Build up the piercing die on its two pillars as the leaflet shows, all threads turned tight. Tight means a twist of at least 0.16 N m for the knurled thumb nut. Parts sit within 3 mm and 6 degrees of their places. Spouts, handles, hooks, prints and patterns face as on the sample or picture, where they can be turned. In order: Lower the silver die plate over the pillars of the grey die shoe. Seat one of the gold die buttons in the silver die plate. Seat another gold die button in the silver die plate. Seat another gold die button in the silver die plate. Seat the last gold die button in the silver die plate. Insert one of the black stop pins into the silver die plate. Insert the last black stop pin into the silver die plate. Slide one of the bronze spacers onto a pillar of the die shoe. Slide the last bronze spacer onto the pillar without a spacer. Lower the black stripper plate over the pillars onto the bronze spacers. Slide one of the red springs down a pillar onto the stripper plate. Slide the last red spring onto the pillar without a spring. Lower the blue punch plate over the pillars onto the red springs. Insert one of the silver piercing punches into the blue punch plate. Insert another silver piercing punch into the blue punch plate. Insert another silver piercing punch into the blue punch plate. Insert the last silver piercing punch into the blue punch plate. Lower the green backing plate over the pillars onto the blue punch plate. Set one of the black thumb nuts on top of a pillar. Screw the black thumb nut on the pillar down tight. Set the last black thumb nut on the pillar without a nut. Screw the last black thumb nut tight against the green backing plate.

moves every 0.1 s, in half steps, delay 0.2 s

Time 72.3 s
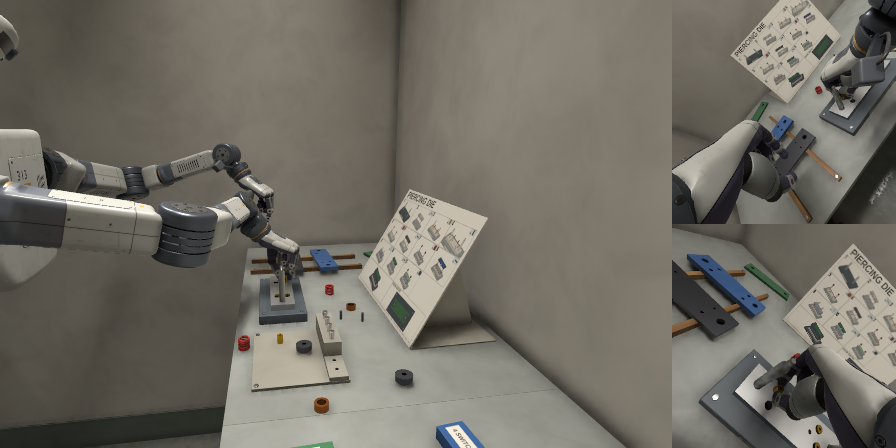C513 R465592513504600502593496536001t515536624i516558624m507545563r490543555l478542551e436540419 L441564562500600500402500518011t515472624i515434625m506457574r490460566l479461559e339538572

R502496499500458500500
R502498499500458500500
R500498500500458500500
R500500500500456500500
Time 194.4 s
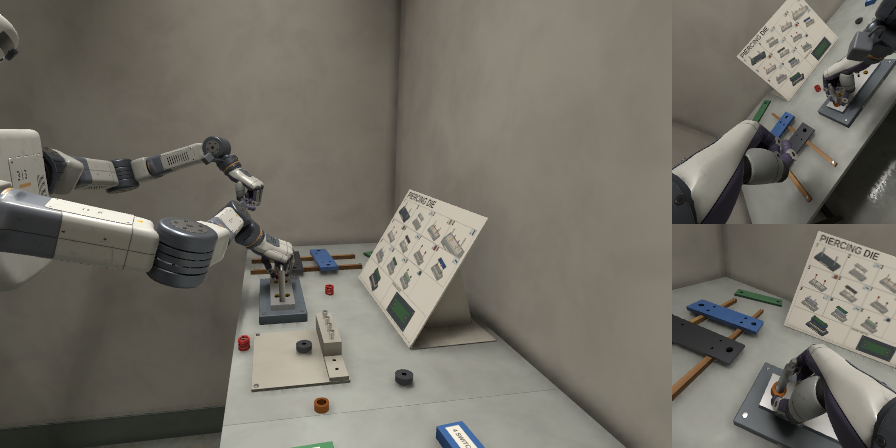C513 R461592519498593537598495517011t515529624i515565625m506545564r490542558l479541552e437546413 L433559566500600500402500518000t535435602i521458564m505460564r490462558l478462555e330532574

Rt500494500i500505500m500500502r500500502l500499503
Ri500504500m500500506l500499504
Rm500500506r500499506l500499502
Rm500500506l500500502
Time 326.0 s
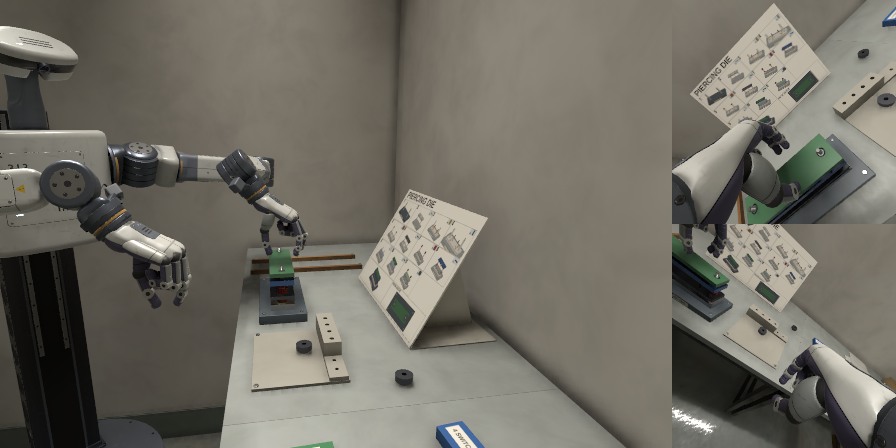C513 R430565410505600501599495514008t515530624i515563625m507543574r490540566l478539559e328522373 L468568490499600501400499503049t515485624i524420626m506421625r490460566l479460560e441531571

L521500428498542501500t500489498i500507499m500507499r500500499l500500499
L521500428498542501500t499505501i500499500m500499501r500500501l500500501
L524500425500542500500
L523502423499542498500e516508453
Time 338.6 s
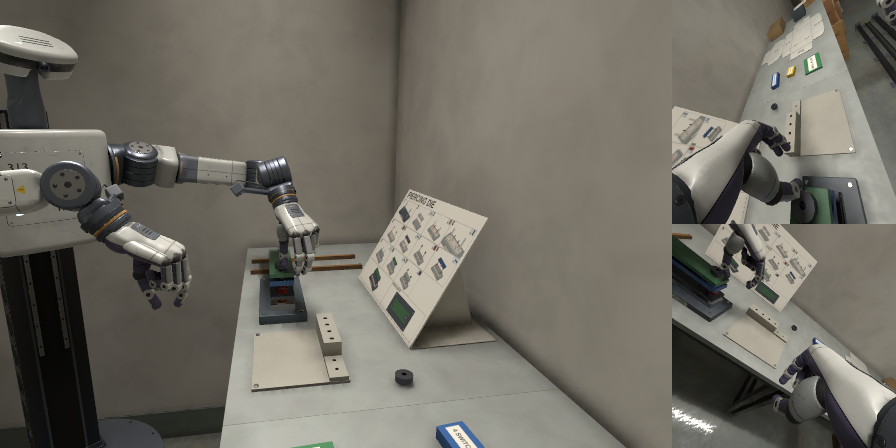C513 R431565409504600501599496514008t515530624i515563625m507543574r490540566l478539559e328522373 L474571469500600500439500579045t519485625i524425625m507424625r490460566l479461559e441532570

L477502558499494498500t495509498
L499500557t498483501
L510500537t499476502
Lt500479501
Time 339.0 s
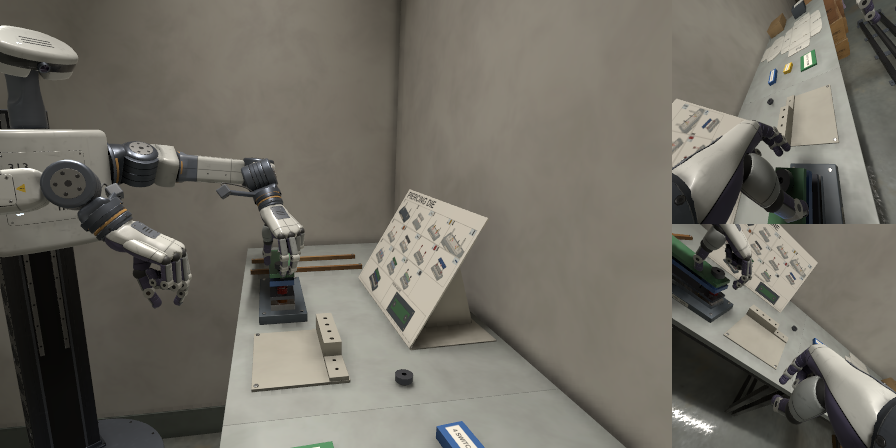C513 R430565410505600501599495515008t515530624i515563625m507543574r490540566l478539559e328522373 L468572479500600500436500577058t515498624i524425625m507424625r490460566l479461559e437528578

L501500502
hold
hold
L488500483t500497500i500504500m500504500
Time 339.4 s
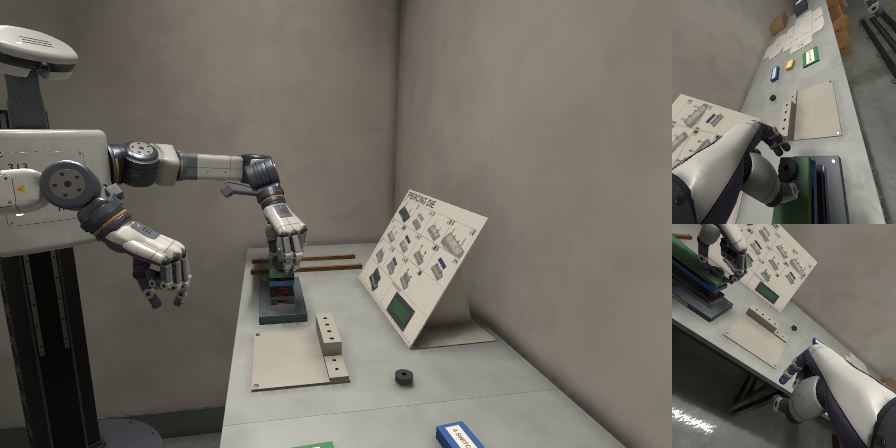C513 R430565410505600501599495514008t515530624i515563625m507543574r490540566l478539559e328522373 L468572480500600500436500577043t515483624i524425625m507424625r490460566l479461559e436527580

L484500471
L511498494t500497500
L543500535
L536500560t500488498i499505499m499504499r500500498l500500498
L503500554t499476495i499509498m499509497r500500497l501500497
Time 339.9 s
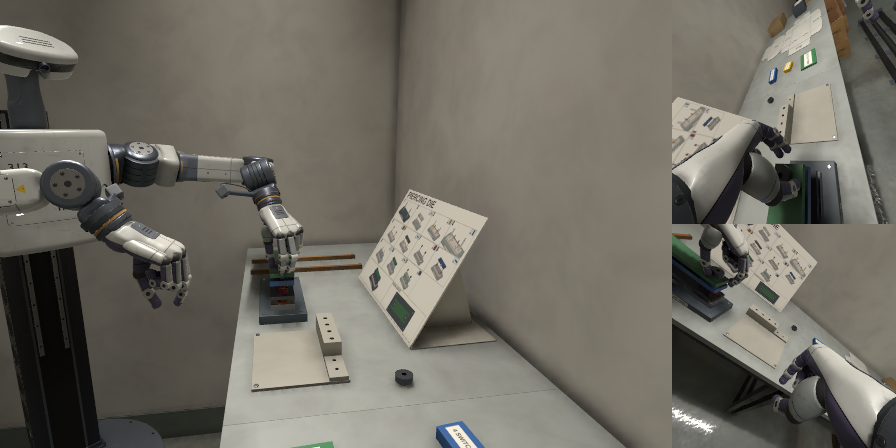C513 R430565409505600501599495514008t515530624i515563625m507543574r490540566l478539559e328522373 L468572478500600500437500577040t518483625i524429625m507428625r490460566l479461559e436528579

L452500507t501472492i498513497m499513496r500500497
L428500460t499507501i501495501m500496501r500500502l500500502
L448502437t498516504r500500502l500500502
L483502442t504519505i502503500r500500502
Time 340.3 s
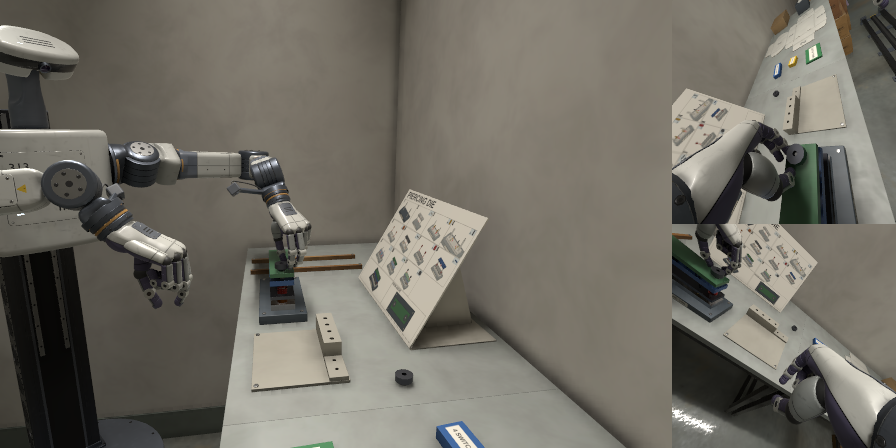C513 R431565410504600501599496515008t515530624i515563625m507543574r490540566l478539559e328522373 L468572484501600500435501576017t512462620i521425626m506437623r490460564l479461557e433525583

L541498491t501507502m501501500r500500501l500500501
L566500535t500501500m501501500
L543502562
L503502556t495494499m500501500
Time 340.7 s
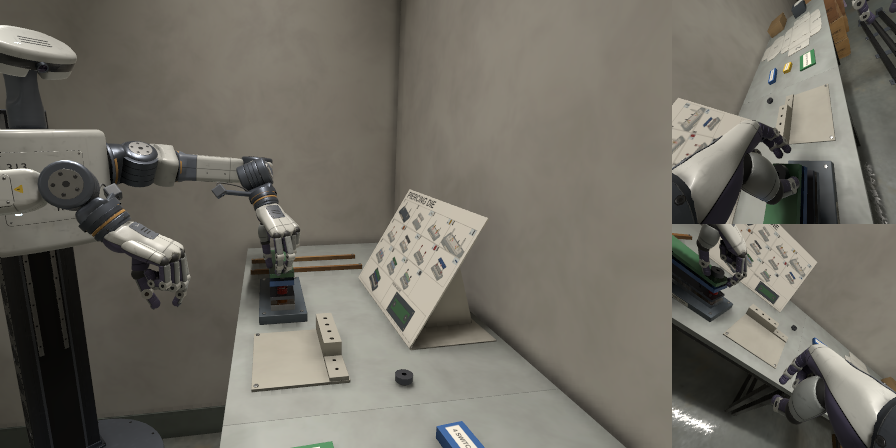C513 R430565409505600501599495514008t515530624i515563625m507543574r490540566l478539559e328522373 L468572477500600500436500577039t518481625i524428626m506428625r490460566l479461559e436528579

L449500506
L428498458t500499500
L452500436i501503499
L499502450i501506499
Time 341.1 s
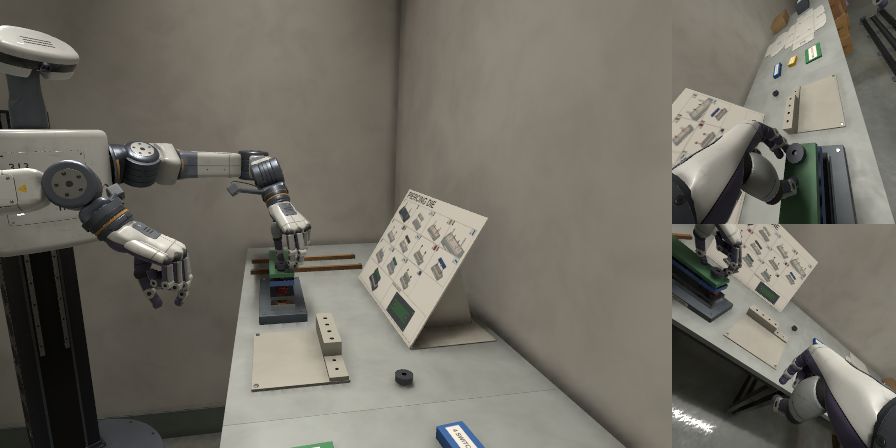C513 R430565410504600501599495514008t515530624i515563625m507543574r490540566l478539559e328522373 L466572483501600500436501577039t515478624i523423626m506425626r490460566l478461560e434525583

L549500495m500504499
L566500535m500501500
L542500560i499500500
L503500556t494495499
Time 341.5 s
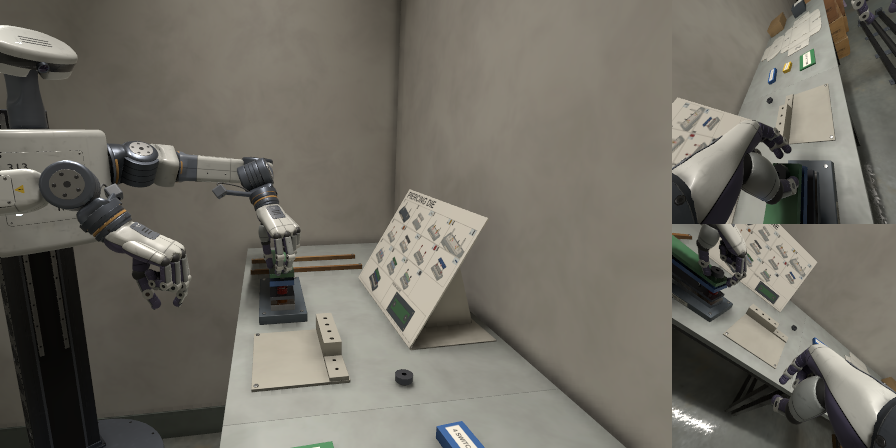C513 R430565409505600501599495514008t515530624i515563625m507543574r490540566l478539559e328522373 L469572479500600500437499577038t520482625i524429625m506429625r490460566l478461560e436528579

L452502507
L429500462t500499500
L456500453
L498500475i501507499
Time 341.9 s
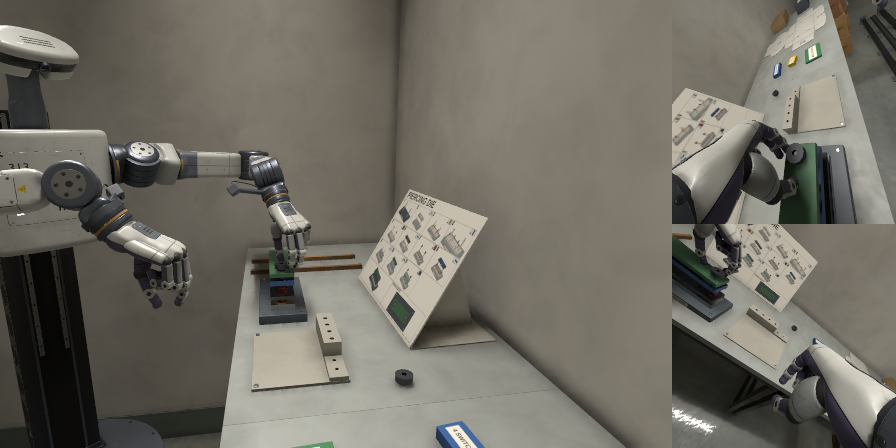C513 R430565410504600501599495515008t515530624i515563625m507543574r490540566l478539559e328522373 L468572484501600500436500577037t514478624i523423626m506429625r490460566l478461560e433525583

L526498502i501501500
L524500509m500503499
Li500499500m500501500
L504500501m500499500
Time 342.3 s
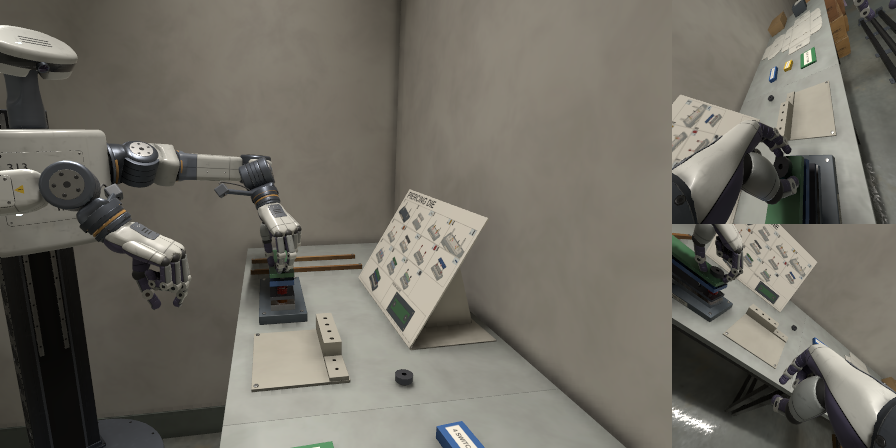C513 R430565410505600501599495514008t515530624i515563625m507543574r490540566l478539559e328522373 L466572480500600500436500577034t515478624i524429625m506429625r490460566l478461560e435527581

Lm500499500
Lt500495500i500505500m500505500
L501500502m500505500
Lt500495500i500505500m500505500
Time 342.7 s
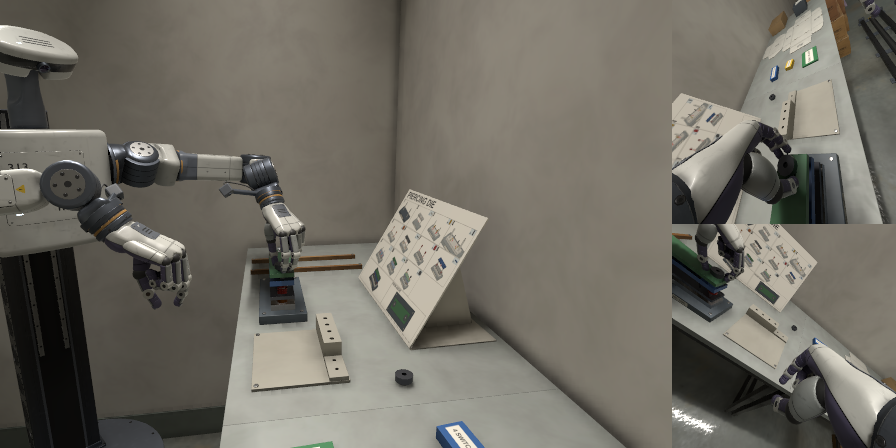C513 R430565410505600501599495514008t515530624i515563625m507543574r490540566l478539559e328522373 L467572481500600500436500577034t515478625i524429625m506429625r490460566l478461560e435527581

Lt500499500i500505500m500500499
Lt501490498i499505499m500505498r500500499l500500499
Lt502479493i498509497m500510496r500500497l501500497
Lt502475492i498511496m500512496
Lr500500497l501499497
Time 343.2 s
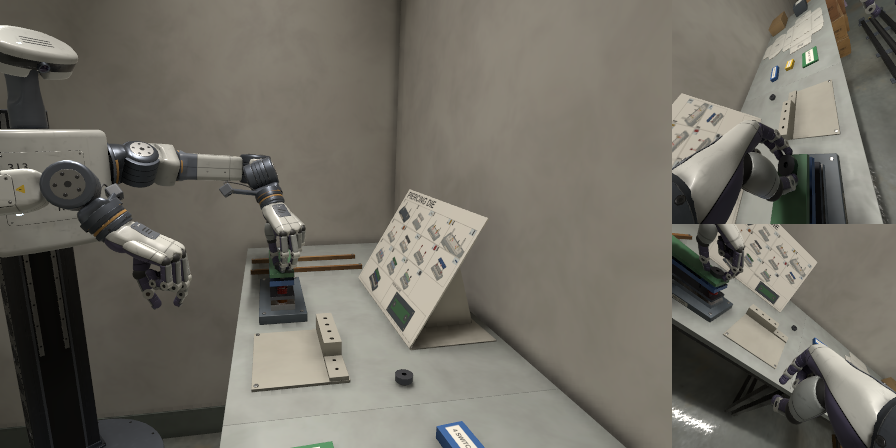C513 R430565410505600501599495514008t515530624i515563625m507543574r490540566l478539559e328522373 L467572481500600500436500577025t515473625i524434626m506433625r490460565l478461559e435527581

Lt502476492i498513497m499513496r500500497l501499497
Lt502475491i498513496r500500497
Lr500500497l500500498
Lt503474491i498513496m500512495r500500497l500500498
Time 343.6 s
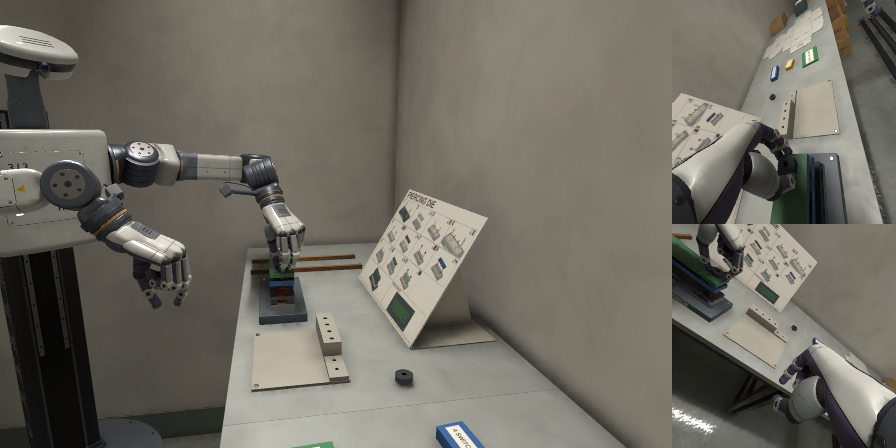C513 R430565410505600501599495514008t515530624i515563625m507543574r490540566l478539559e328522373 L467572481500600500436500577023t515472624i524434625m506434625r490460561l479460555e435527581

L500500500500508500500t503473490m500513495l500500498
L500500500500522500500i497513496r500499498l500499498
L500500500500536500500
L500500500500544500500
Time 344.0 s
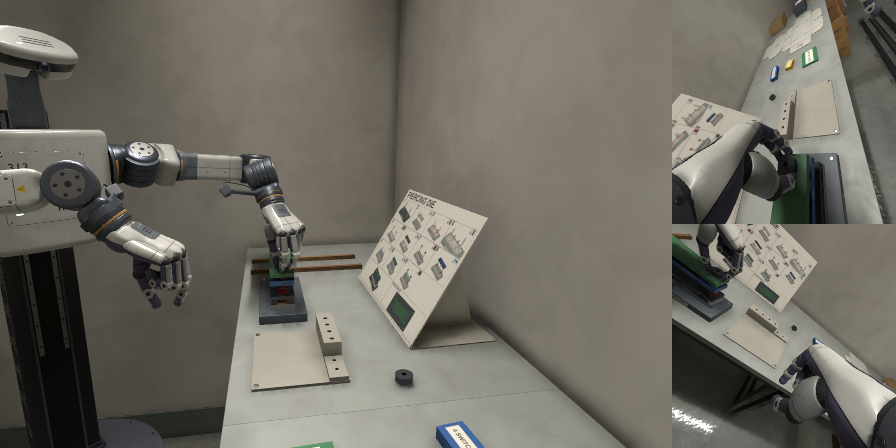C513 R430565410505600501599495514008t515530624i515563625m507543574r490540566l478539559e328522373 L467572481500600500439500579023t515472624i524435625m506434625r491460558l479460552e434527582

L500500500500546500500r499499499l500499499
L500500500500546500500
L500500500498544501500e504498494
L500500500500544500500t500473490r500498499
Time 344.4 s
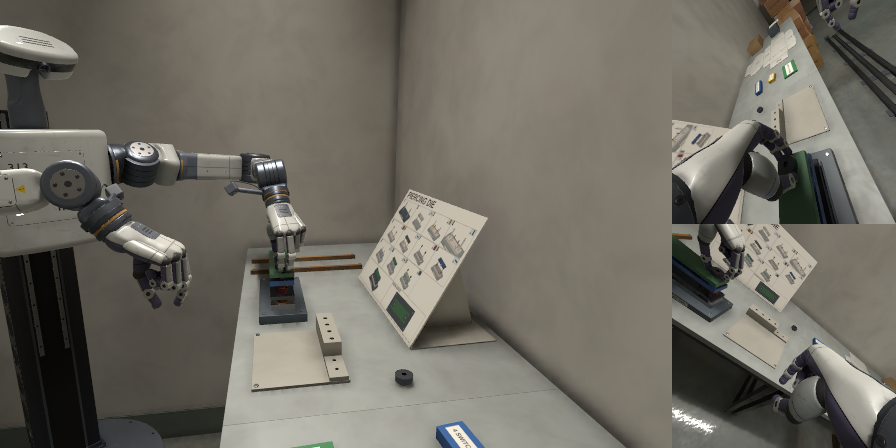C513 R430565410505600501599495514008t515530624i515563625m507543574r490540566l478539559e328522373 L467572481500600500466500594023t516472624i523434625m505434625r490459557l478458551e434527582

L500500500500544500500
L499500498500546500500
L499500498501546502500
L500500500500546500500
